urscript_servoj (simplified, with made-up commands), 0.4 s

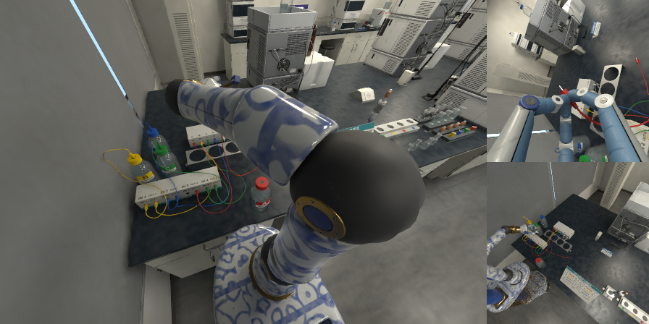R joints -6 -6 15 110 -69 51 -92, 553 5 528, 78 -48 -40, -35 20 -91, 1, tips 0 -4 139, 10 2 143, -10 1 143. Torso joints 574. Base. Camera 14 124 796, 62 -23 -75, -35 -94 0
servoj([-0.1086, -0.1098, 0.2671, 1.9224, -1.2017, 0.8842, -1.6005])
rq_move(254)
set_thumb([0.000, -0.004, 0.139])
set_index([0.010, 0.002, 0.143])
set_middle([-0.010, 0.001, 0.143])
set_torso([0.574])
set_base([0.000, 0.000, 0.0000])

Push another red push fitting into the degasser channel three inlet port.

servoj([-0.1721, -0.1169, 0.3318, 2.1312, -1.2024, 0.7928, -1.4590])
rq_move(217)
set_thumb([0.000, 0.010, 0.129])
set_index([-0.021, -0.011, 0.116])
set_middle([0.020, -0.012, 0.117])
